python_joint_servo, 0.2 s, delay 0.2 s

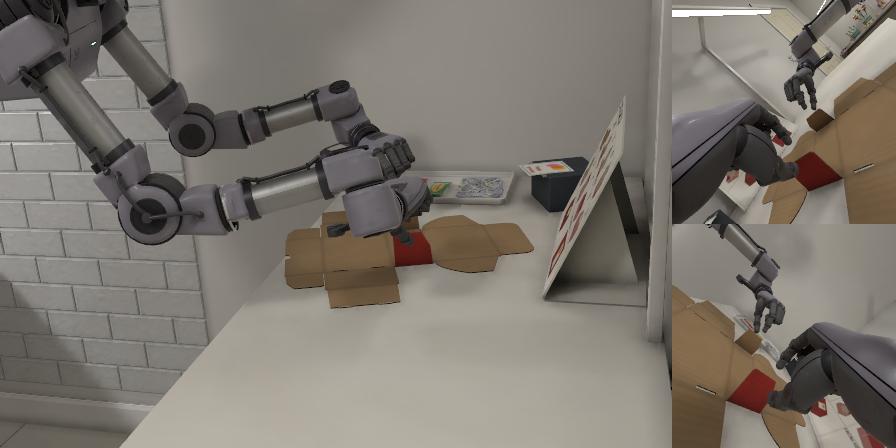R joints 24 5 78 74 -72 -83, 600 -97 80, 36 51 -78, 17 79 59, 21, tips 15 19 125, 22 66 125, 5 44 74, -11 40 66, -27 38 60. L joints 24 5 78 74 -72 -83, 601 95 81, 36 -51 -78, -17 79 -59, 14, tips 15 -26 125, 22 -66 126, 5 -43 74, -11 -40 66, -27 -38 60. Torso joints 477. Base. Camera 454 -1482 588, 1 94 -34, 100 -4 -8
right.servo_j([0.418, 0.086, 1.356, 1.284, -1.254, -1.456])
right.gripper.move(0.021)
right.move_thumb(0.015, 0.019, 0.125)
right.move_index(0.022, 0.066, 0.125)
right.move_middle(0.005, 0.044, 0.074)
right.move_ring(-0.011, 0.040, 0.066)
right.move_little(-0.027, 0.038, 0.060)
left.servo_j([0.422, 0.083, 1.354, 1.286, -1.256, -1.452])
left.gripper.move(0.014)
left.move_thumb(0.015, -0.026, 0.125)
left.move_index(0.022, -0.066, 0.126)
left.move_middle(0.005, -0.043, 0.074)
left.move_ring(-0.011, -0.040, 0.066)
left.move_little(-0.027, -0.038, 0.060)
torso.move(0.477)
base.move(0.000, 0.000, 0.000)

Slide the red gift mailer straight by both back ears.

right.servo_j([0.502, -0.014, 1.311, 0.953, -1.365, -1.352])
right.gripper.move(0.014)
right.move_thumb(0.015, 0.026, 0.124)
right.move_middle(0.005, 0.044, 0.075)
right.move_ring(-0.011, 0.040, 0.065)
right.move_little(-0.027, 0.037, 0.059)
left.servo_j([0.505, -0.017, 1.310, 0.955, -1.366, -1.344])
left.move_middle(0.005, -0.044, 0.074)
